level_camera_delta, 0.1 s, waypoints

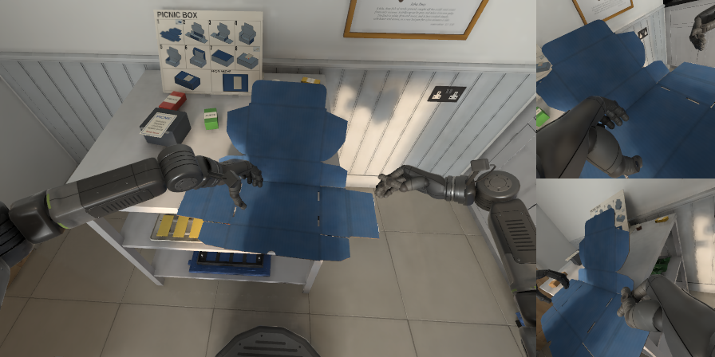R 287 525 378, -85 48 -21, -20 8 98, 0, tips 36 76 99, 20 50 125, 4 54 126, -13 55 121, -28 57 109. L -46 536 382, 30 95 -10, -47 6 -88, 60, tips 15 -9 124, 21 -84 125, 4 -84 125, -13 -85 122, -27 -87 109. Base. Head 3 51. Camera 1475, 0 78 63, 100 0 0

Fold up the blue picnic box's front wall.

R476509452519496490500t499500501i500497499m500500500r500500500l500500500 L509510511506523507487t500493500i500505500m500504500r500504500l500504500 B500500500 E497499
